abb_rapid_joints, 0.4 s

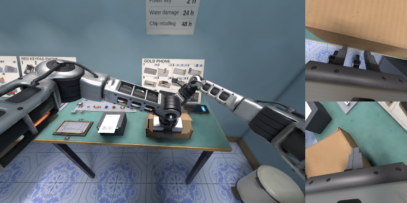R joints 70 20 -71 52 -78 68 -40, 585 -51 87, 3 62 -78, 89 -38 -27, 0. L joints 92 5 -110 94 -100 70 93, 414 -38 67, 19 0 -98, 0 -100 0, 44. Torso joints 413. Base. Head 3 39. Camera 125 5 496, 78 4 -63, 5 -100 0
T_ROB_R: MoveAbsJ [69.7,20.0,-71.3,52.2,-77.6,68.2,-39.8], vmax, fine, tool0;
T_ROB_R: g_MoveTo 0.0;
T_ROB_L: MoveAbsJ [92.4,5.3,-110.3,94.4,-100.5,70.1,92.5], vmax, fine, tool0;
T_ROB_L: g_MoveTo 43.7;
Set_torso [413.0];
Set_base [0.0,0.0,0.0];
Set_head [3.0,38.9];

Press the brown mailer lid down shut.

T_ROB_R: MoveAbsJ [69.8,19.6,-71.5,51.8,-77.7,68.7,-40.0], vmax, fine, tool0;
T_ROB_L: MoveAbsJ [95.7,5.4,-108.8,89.9,-95.7,70.8,86.6], vmax, fine, tool0;
Set_torso [409.7];
Set_head [3.2,39.0];
